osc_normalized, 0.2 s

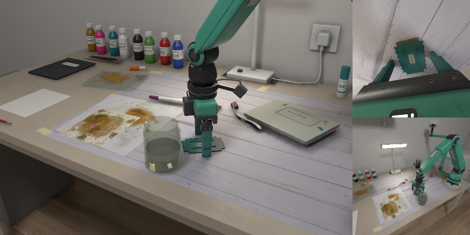R 438 -86 12, 0 0 -100, -63 78 0, 94. Camera 80 557 448, 50 -74 -45, -84 -54 -3

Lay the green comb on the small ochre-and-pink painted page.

[-0.002, 0.002, 0.013, 0.000, 0.000, 0.000, -0.11]
